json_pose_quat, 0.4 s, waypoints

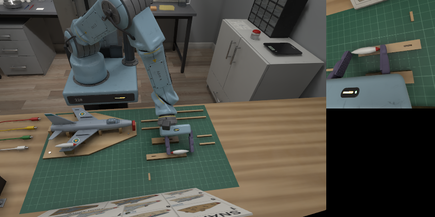R 499 311 23, 80 1 -59, 2 -100 1, 72. Base. Camera 852 205 583, -70 14 -70, 14 99 6
{"arm": {"position": [0.499, 0.311, 0.023], "rotation": [0.001, -0.893, -0.010, -0.450], "gripper": 0.072}, "base": [0.000, 0.000, 0.000]}

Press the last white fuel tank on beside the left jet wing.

{"arm": {"position": [0.499, 0.309, 0.023], "rotation": [0.001, -0.893, -0.011, -0.449]}}
